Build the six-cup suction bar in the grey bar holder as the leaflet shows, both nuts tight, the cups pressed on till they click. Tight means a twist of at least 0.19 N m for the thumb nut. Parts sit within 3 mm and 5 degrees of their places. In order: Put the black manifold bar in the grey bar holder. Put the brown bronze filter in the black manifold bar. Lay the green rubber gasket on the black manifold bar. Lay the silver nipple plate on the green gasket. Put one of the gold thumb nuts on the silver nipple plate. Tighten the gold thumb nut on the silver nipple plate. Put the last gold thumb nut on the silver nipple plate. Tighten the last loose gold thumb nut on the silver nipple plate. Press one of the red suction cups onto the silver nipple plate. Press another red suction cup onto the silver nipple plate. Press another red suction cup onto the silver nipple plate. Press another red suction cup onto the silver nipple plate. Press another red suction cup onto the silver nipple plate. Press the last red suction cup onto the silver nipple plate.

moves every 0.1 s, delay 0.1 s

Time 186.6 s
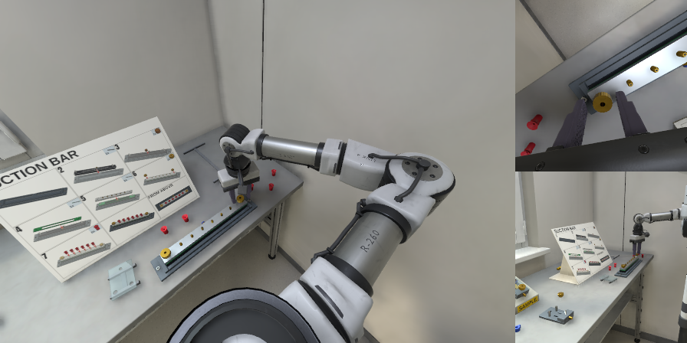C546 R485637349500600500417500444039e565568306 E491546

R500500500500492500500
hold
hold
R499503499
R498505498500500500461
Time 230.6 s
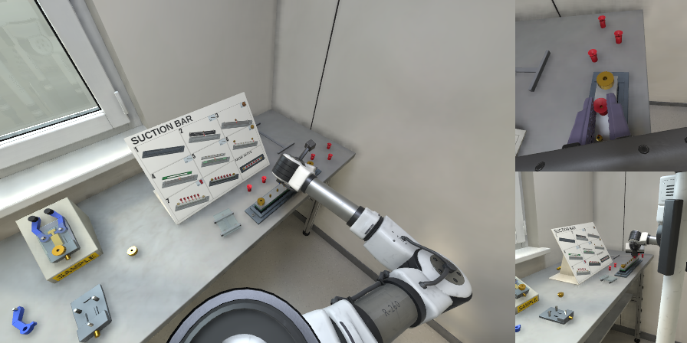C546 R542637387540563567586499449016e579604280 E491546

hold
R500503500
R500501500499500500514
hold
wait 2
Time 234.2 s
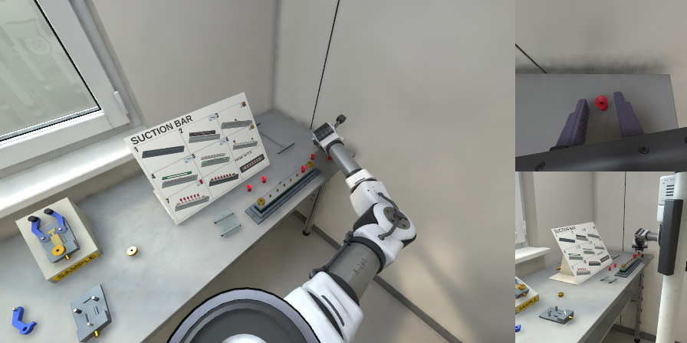C546 R578644433538564566586500450034e564601304 E491546

R503508503500500500500
R500504501
hold
hold
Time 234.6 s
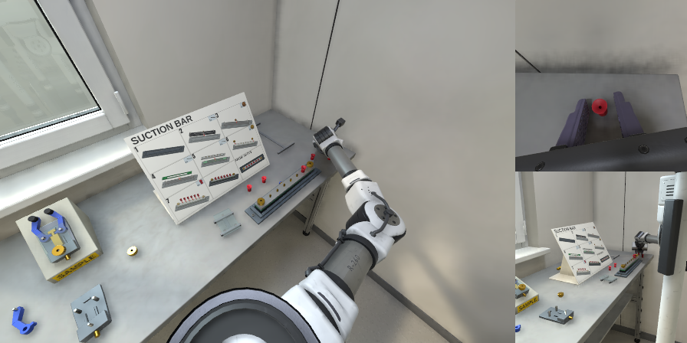C546 R579647434538564566587500450034e563602305 E491546

hold
R500500500500500500466
hold
hold
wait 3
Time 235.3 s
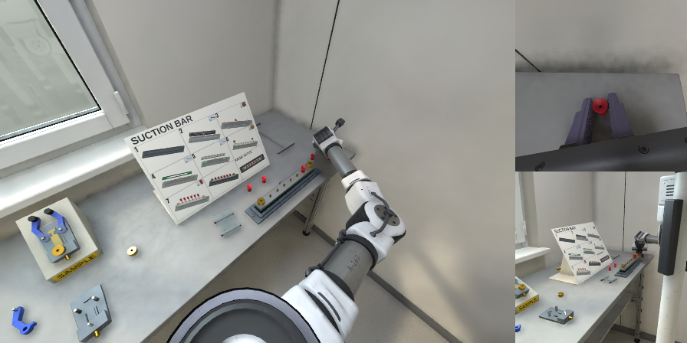C546 R579647434538564566587500450017e563602305 E491546

hold
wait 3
R500491499
R497482497
R491474490e512485490
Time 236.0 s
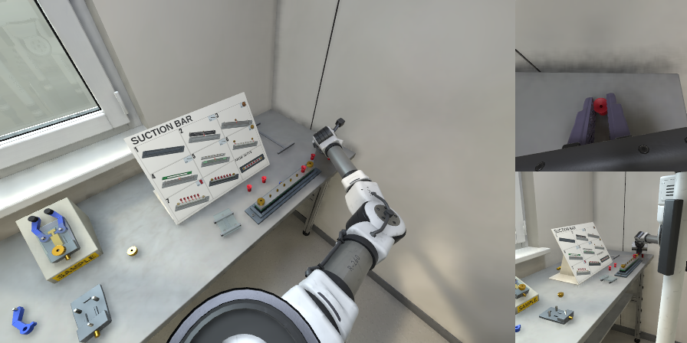C546 R579644434538564566587500450016e564600304 E491546

R484472481e516488485
R476477471e519493477
R469485465
R466490462
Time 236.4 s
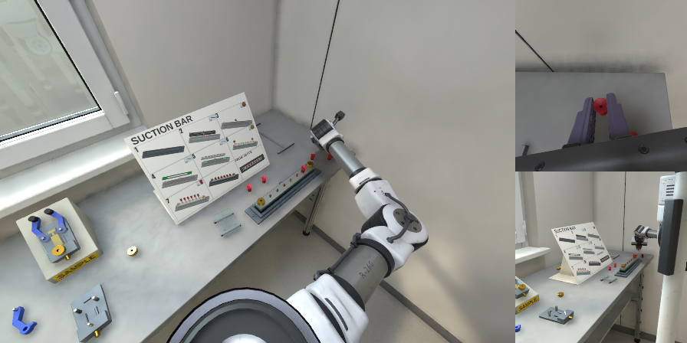C546 R571634425538564567587500450016e571597296 E491546

R464492462
R464488463499500500500
R465484463
R467485462
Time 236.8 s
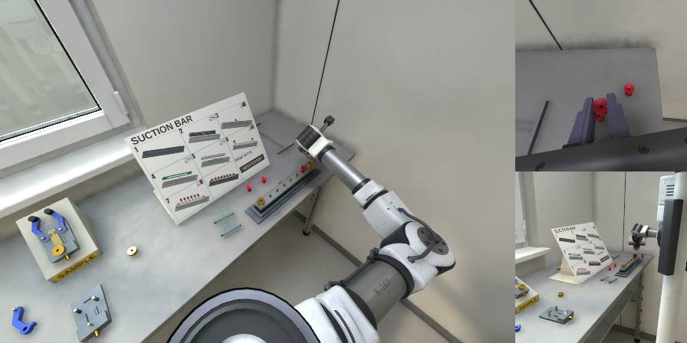C546 R555628407538564567587500450016e576597288 E491546

R469491460
R472499462
R476504465
R481508471
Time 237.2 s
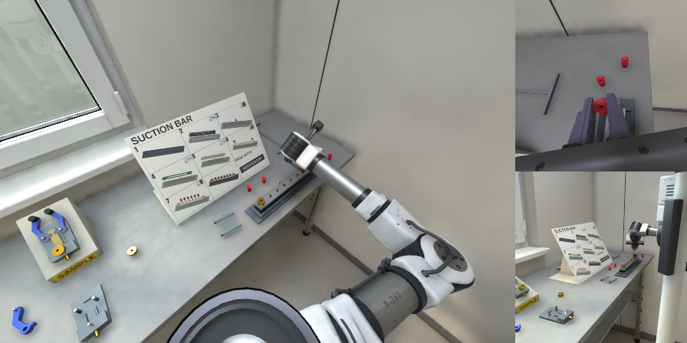C546 R544626392538564567587500450016e579599282 E491546

R485511477e502505492
R490514484e501504494
R494512491
R497508496
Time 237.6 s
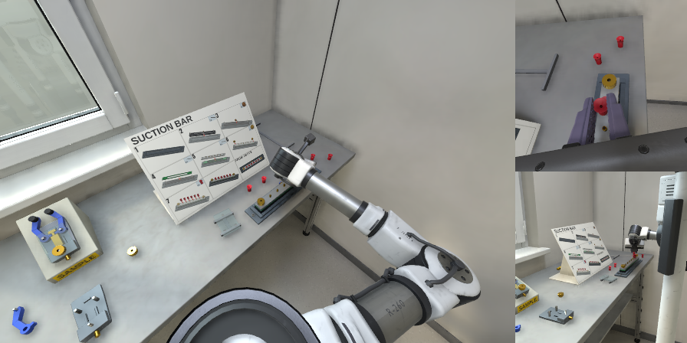C546 R539631383538564566587500450016e579601279 E491546

hold
hold
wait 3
R501500501
hold
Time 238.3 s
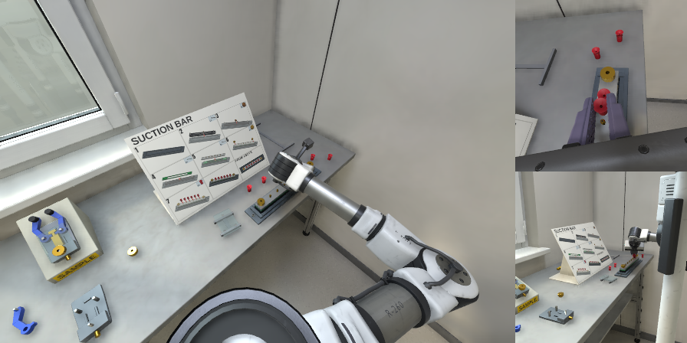C546 R539632383538564566587500450016e579602279 E491546

hold
hold
R496501497499500499500
R493503495499500498500
R493504495499500498500
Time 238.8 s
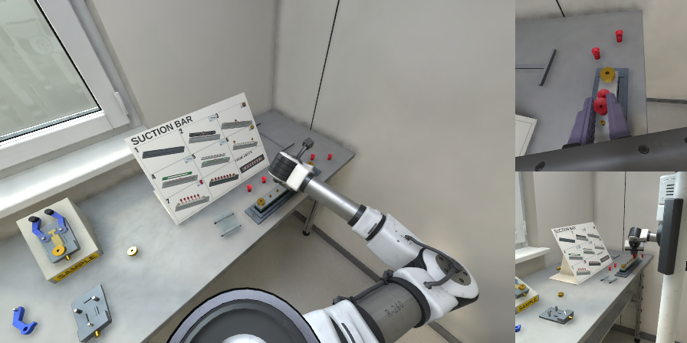C546 R538633382539564566587499450016e579602280 E491546

R496504497
R498505498
R499505499
R500505500
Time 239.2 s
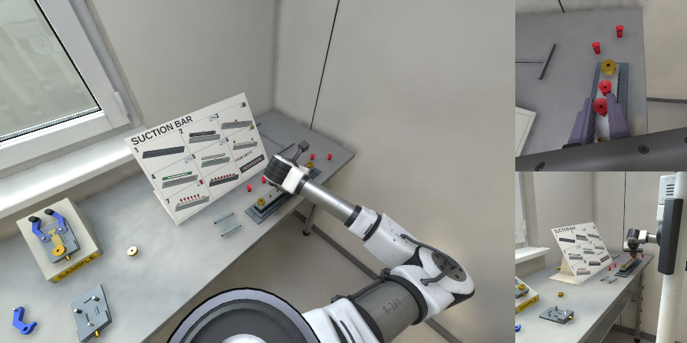C546 R536635381540564566587497450016e579603280 E491546

R500506500
R500508500
R501508501
R501505500
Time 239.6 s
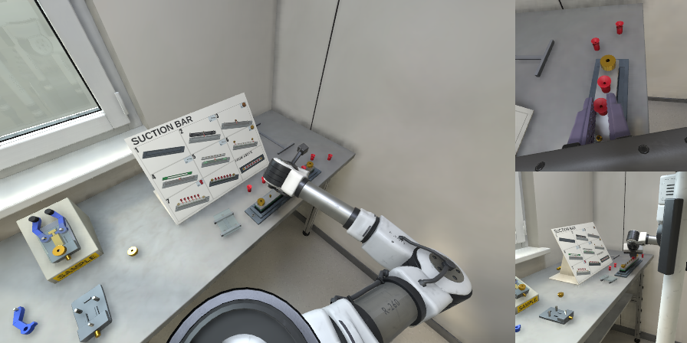C546 R536637381540564566587497450016e578604280 E491546

R501505500
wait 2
R500503500
R500502500499500500514
hold
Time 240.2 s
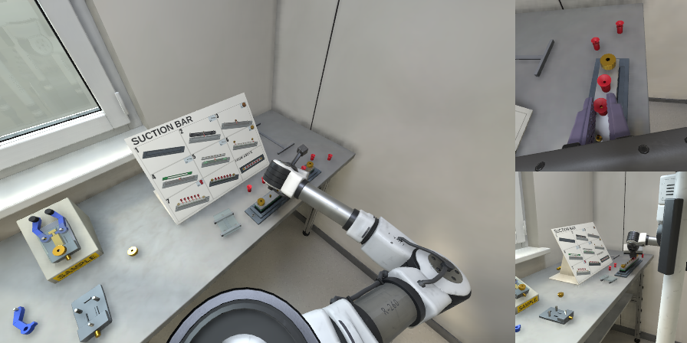C546 R536637381540564566587497450016e578604280 E491546

R501501500
hold
R500498500
R499490500
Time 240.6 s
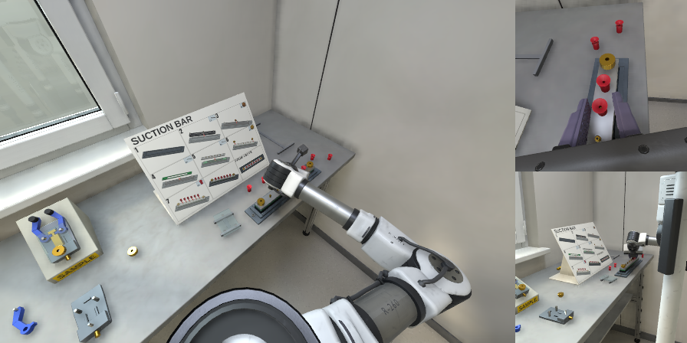C546 R536637381540564566587497450030e579604280 E491546

R501481501500500500504
R508476504
R516476508
R530481515502500500500
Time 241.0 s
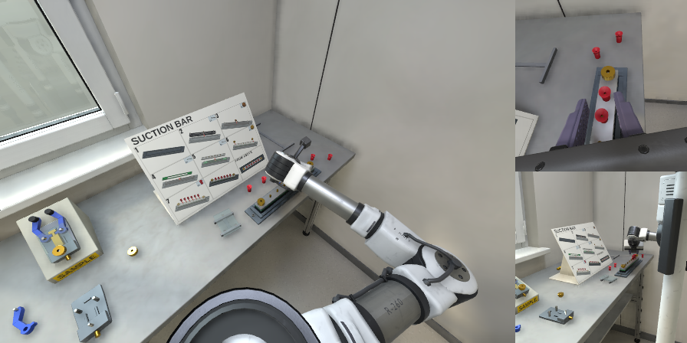C546 R539628383540564566587497450034e580599280 E491546

R541490522
R546500526501500501500
R545507527500500501500
R539512528499500502500e499499504
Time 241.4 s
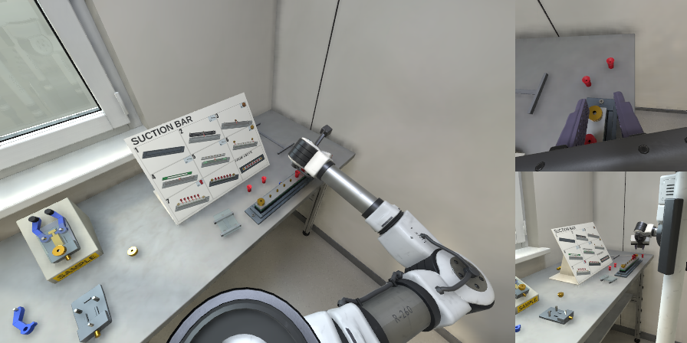C546 R559628395539564566586499450034e581598277 E491546

R532514529499500502500e497499509
R526513526
R521512521501500500500
R514512515
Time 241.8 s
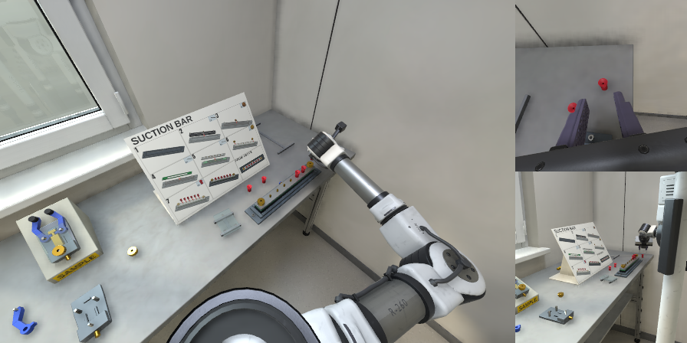C546 R570633405538565566586500450034e579598281 E491546

R508511509
R503507504
hold
hold
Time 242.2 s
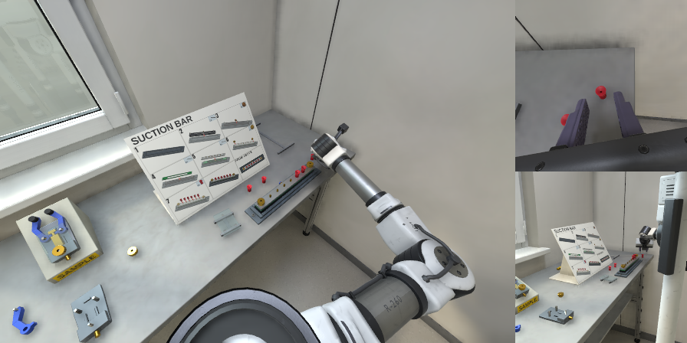C546 R571635407538565566586500450034e579600282 E491546

hold
hold
R505508509
R511516519
R512521521
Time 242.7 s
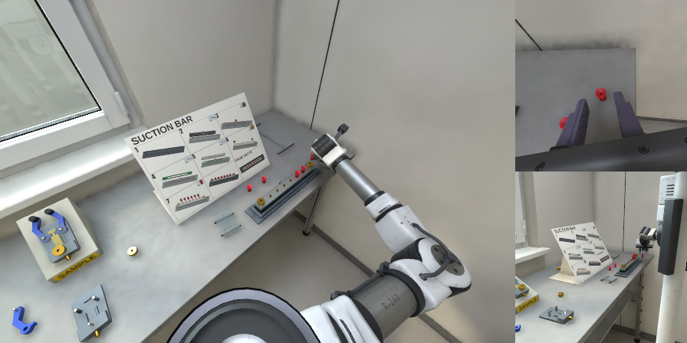C546 R573639411538565566586500450034e577601285 E491546

R510521517501500500500
R507518511
R504514506
R502508503
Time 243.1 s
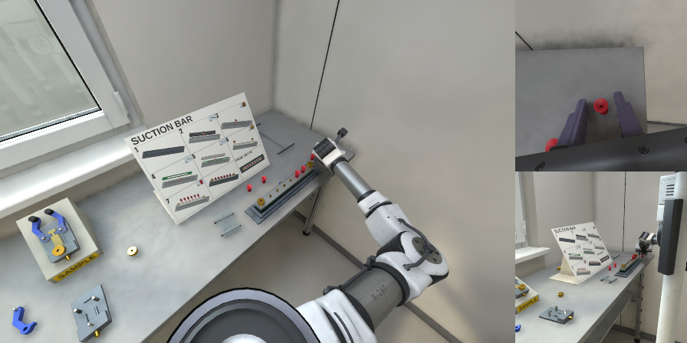C546 R576646416538564566586500450034e574604288 E491546

R500504501
hold
hold
R500500500500500500466
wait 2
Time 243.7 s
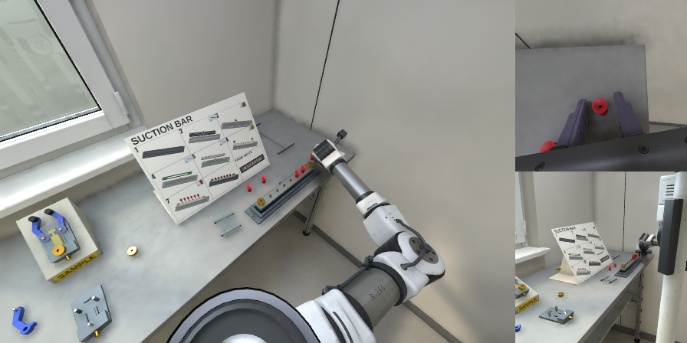C546 R576647416538564566586500450034e574605289 E491546

hold
hold
hold
hold
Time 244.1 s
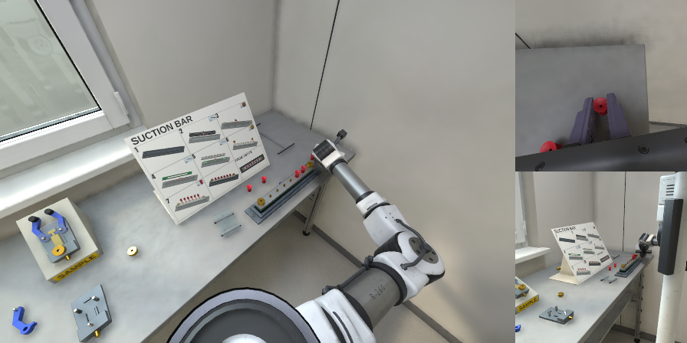C546 R576647416538564566586500450016e574605289 E491546

hold
R500492499
R498482498
R493473493
R487469487e508484494
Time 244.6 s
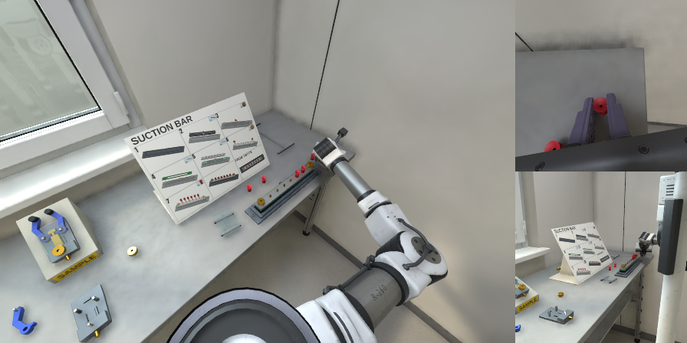C546 R575643415538564566586500450016e575602288 E491546

R478472479e509486490
R470477473e509491486
R466482470
R464485470
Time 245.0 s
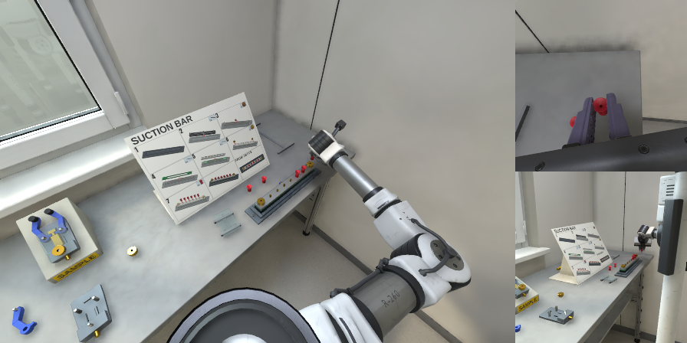C546 R566631406538564567587500450016e579598282 E491546

R462486470
R461486471
R461491471
R462497471
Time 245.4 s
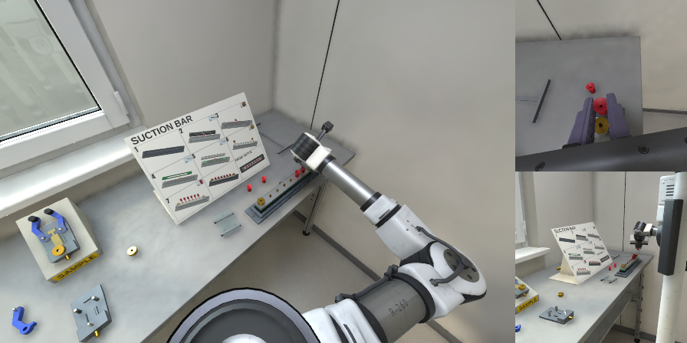C546 R550625393538564567586500450016e580598280 E491546

R466504473e499502501
R471508475
R477512479
R482513484
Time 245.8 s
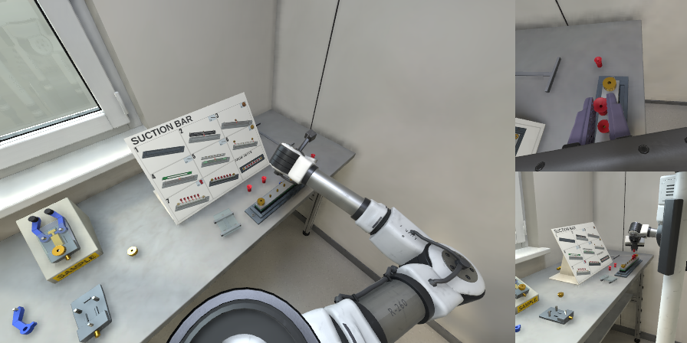C546 R537627381539564567586500450016e580600280 E491546

R488513489
R494512494
R498508497
hold
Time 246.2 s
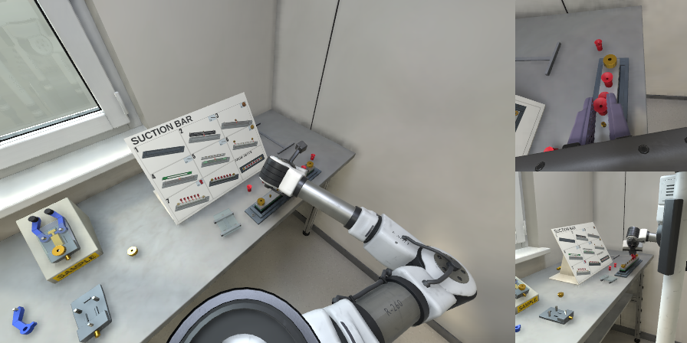C546 R532632377539564566586500450016e579602280 E491546

R499500500
hold
hold
hold
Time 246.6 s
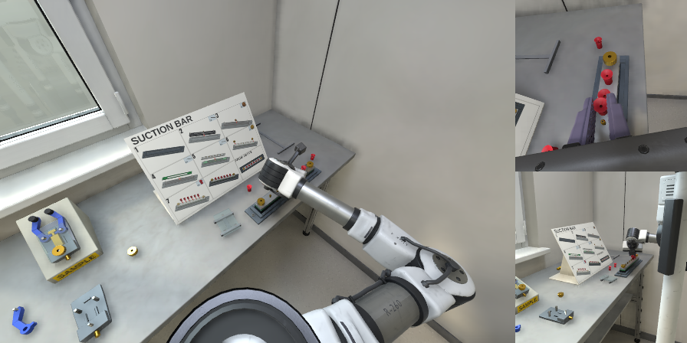C546 R532632377538564566586500450016e579603280 E491546

R497501497500500498500
R494503494500500497500
R494505495500500497500
R496506497
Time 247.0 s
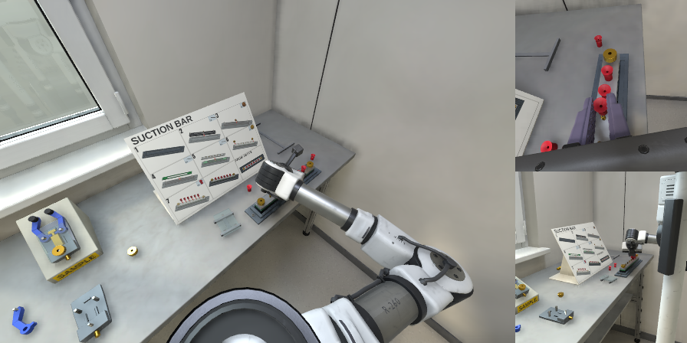C546 R530633375541563567586498450016e578603281 E491546

R498505499
R499505499
R500505500
R500506500
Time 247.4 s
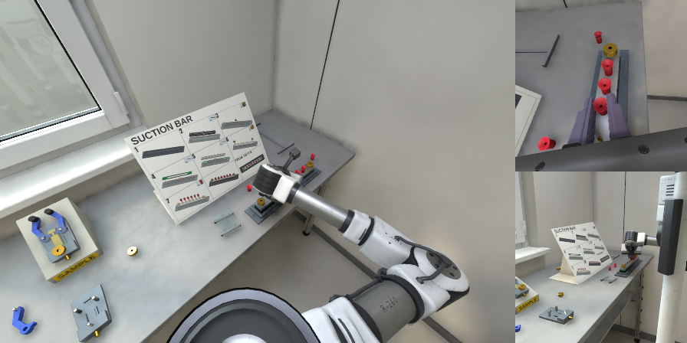C546 R530636375541563567586497450016e578604281 E491546

R501506500
R501506500
R500505500
R500506500
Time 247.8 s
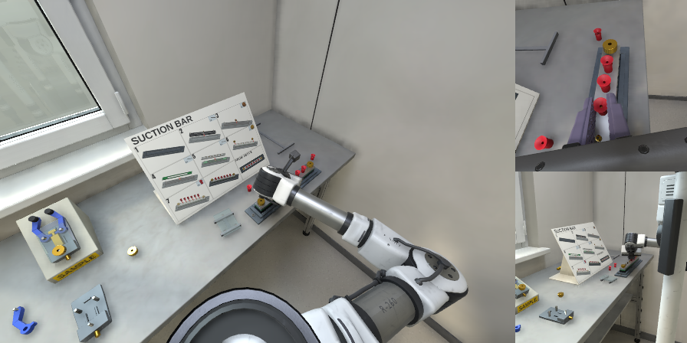C546 R530637375541562567586497450016e578605281 E491546

R501505500499500500500
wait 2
R501504500
R500502500499500500515
R500502500499500500514
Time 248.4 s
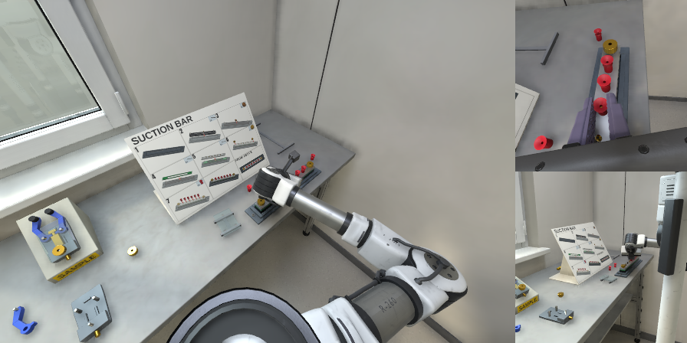C546 R530637375541562567586497450016e578605281 E491546

hold
hold
R500498500
R500490500e502491502
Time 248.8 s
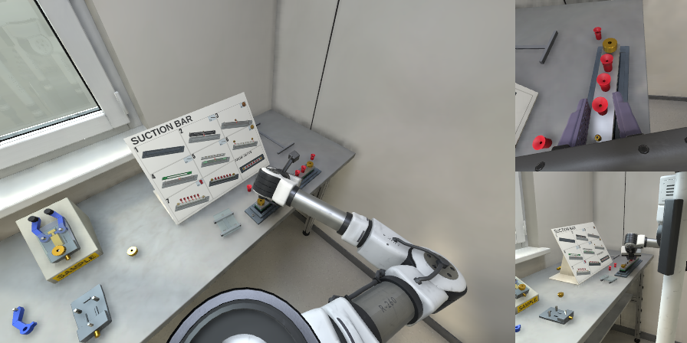C546 R530637375541563566586497450030e578605281 E491546

R501481501500500500504e503481505
R504475505500503500500e502474510
R508474511501506500500e499465516
R513480521502511499500e495457525
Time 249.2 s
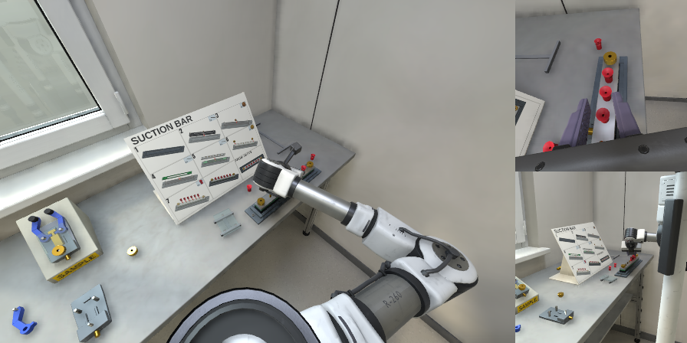C546 R531628377544562565584497446034e579594285 E491546

R518488530502515499500e488458532
R519496536502518499500e481465537
R517500538501519500500
R511505539500518501500
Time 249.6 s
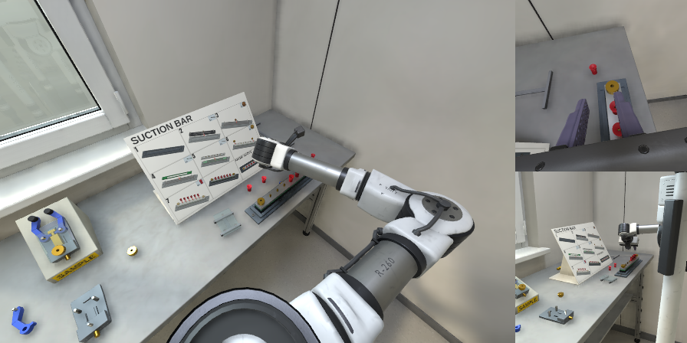C546 R538625392559560554569498427034e571580299 E491546

R507508539499518502500e468497540
R506510535499518503500e466494538
R508508529499517503500
R512509520500516502500
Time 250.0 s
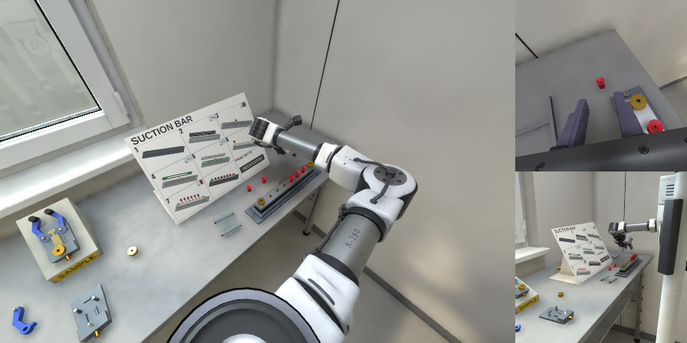C546 R541628406568564536547499412034e557580314 E491546

R514508514500515501500e480498517
R514509508501512501500
R513508505501510500500
R510512503500507500500
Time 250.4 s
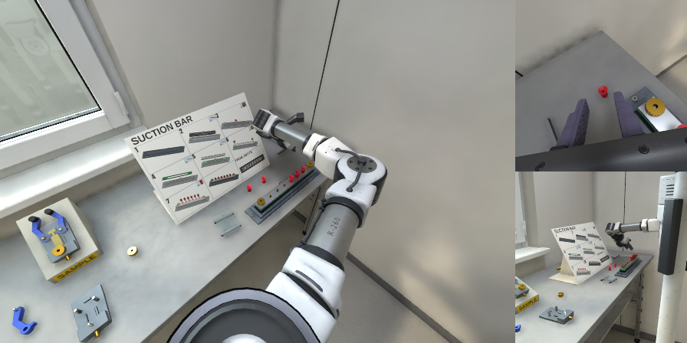C546 R547633411573564522528500404034e550581320 E491546

R506512502500504500500
R504508500500502500500
hold
hold
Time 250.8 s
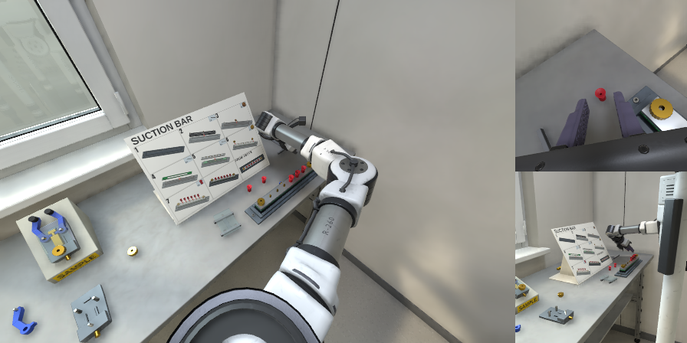C546 R549635411574564520526500403034e548583321 E491546

hold
R509508503
R519516506
R521522507
R517521506
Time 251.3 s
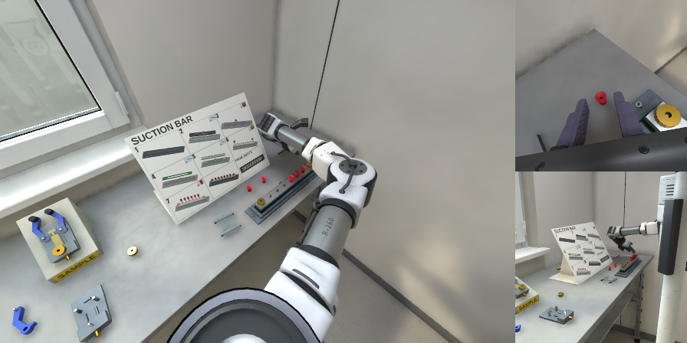C546 R554640413574564519526500403034e548586321 E491546

R511518503
R506514501
R502509501
R501504501
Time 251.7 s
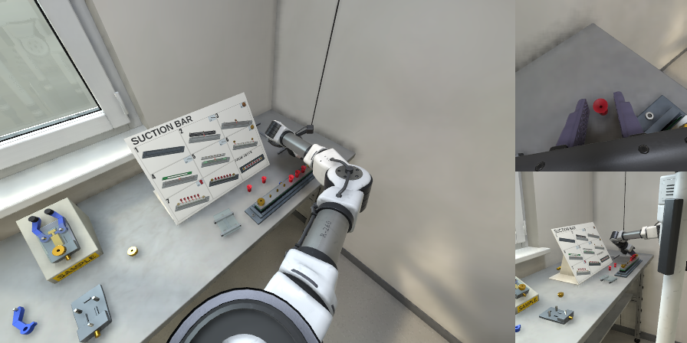C546 R558647414574564519526500403034e548589321 E491546

hold
hold
R500500500500500500466
hold
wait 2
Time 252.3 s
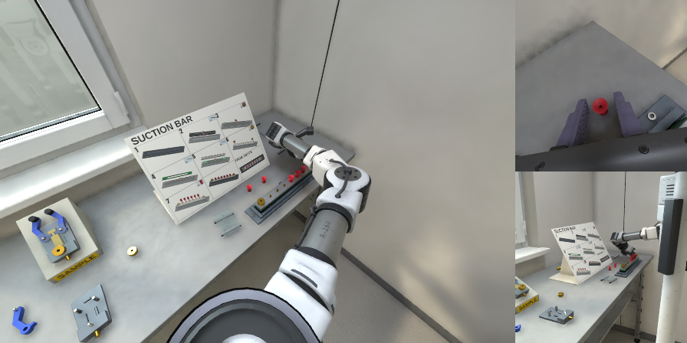C546 R558648414574564520526500403034e548589321 E491546

hold
hold
hold
hold
R499491499
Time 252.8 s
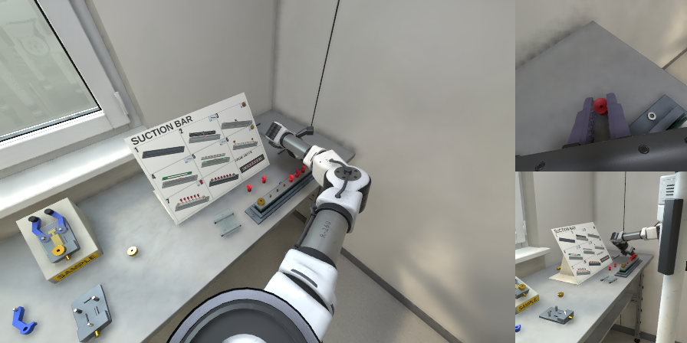C546 R558648414574564520526500403016e548589321 E491546

R498481498500498500500
R494471494500494500500
R490468490500490500500
R484470485500486500500
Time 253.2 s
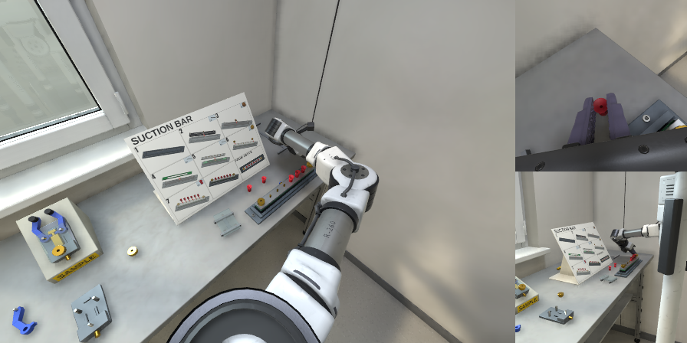C546 R555637412572564526534500406016e554583317 E491546

R480475481500484500500
R475480478500483500500
R472483475499482501500
R467487471499482501500
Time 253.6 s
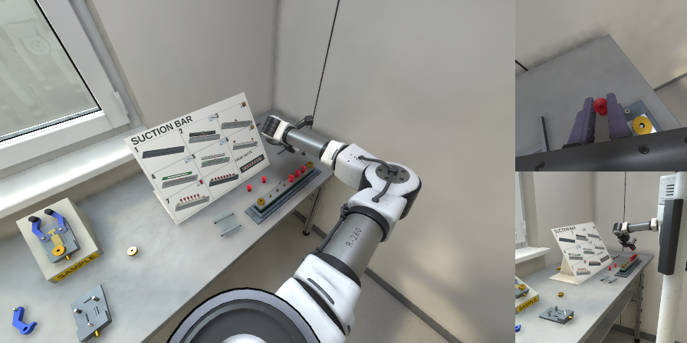C546 R547628404565564541553500415016e564576307 E491546

R465490467500483500500
R467496463500484500500
R471502460499485500500
R477507461499485501500
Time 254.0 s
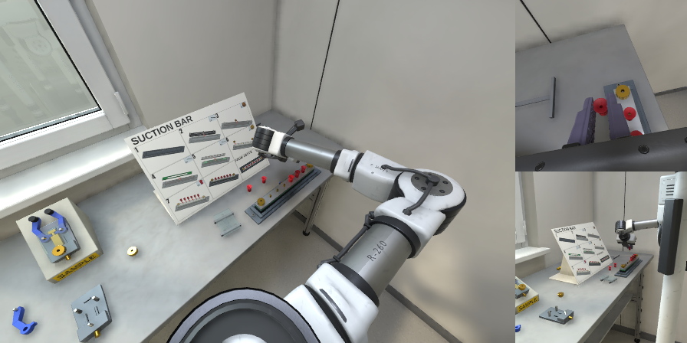C546 R534625389553564556573500431016e572572297 E491546

R483510464499486501500
R488512469500489500500
R490512475500491500500
R493512483500494500500
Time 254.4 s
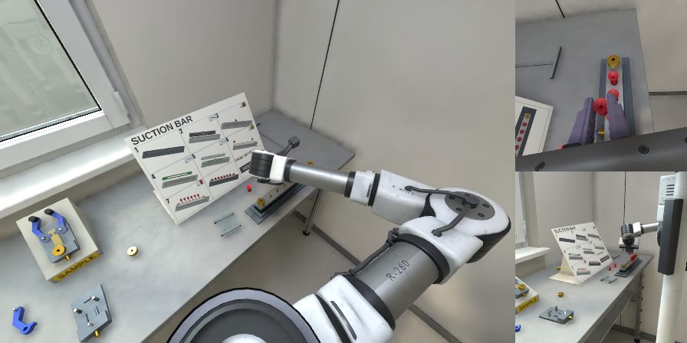C546 R527629375542564565584500446016e578573288 E491546

R497511489499496501500
R499507495
hold
hold
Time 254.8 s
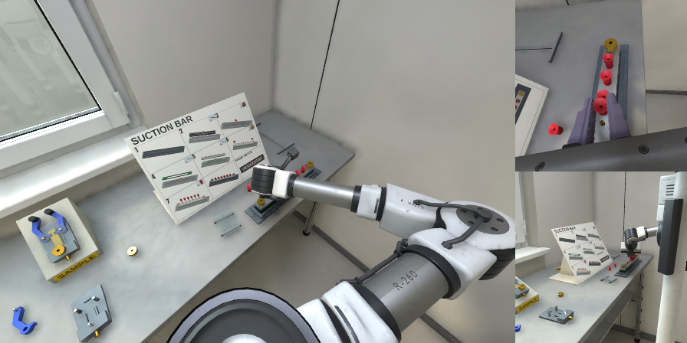C546 R526632371538565566587500450016e579575286 E491546

hold
R496501497500500498500e498496505
R492503495
R493505495500500498500
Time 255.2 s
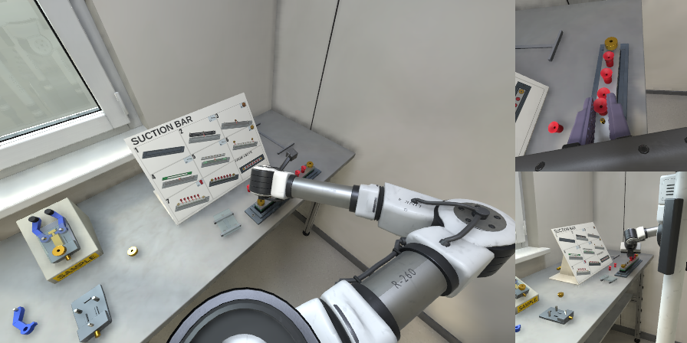C546 R524633370539564566587499450016e578574287 E491546

R496506497
R498505499
R499505500
R500505500
